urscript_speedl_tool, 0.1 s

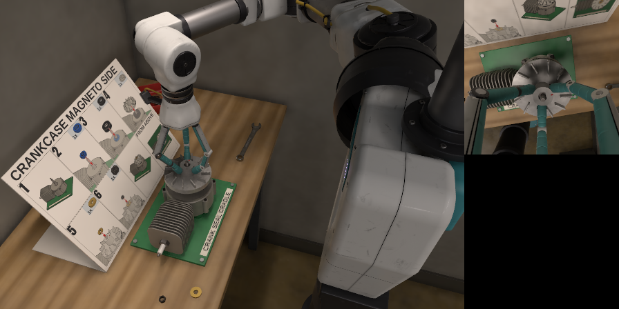R -102 672 626, 0 100 1, 84 -1 54, 25, tips 0 -17 198, 18 11 199, -16 10 199. Base. Camera 815, 0 71 70, 100 0 0

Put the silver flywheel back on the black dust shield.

speedl(in_tool([0.000, 0.000, 0.000, 0.00, 0.00, 0.00]), a=5)
rq_move(239)
set_thumb([0.010, -0.014, 0.001])
set_index([-0.014, 0.002, -0.011])
set_middle([0.000, 0.000, 0.000])
set_base([0.000, 0.000, 0.00])
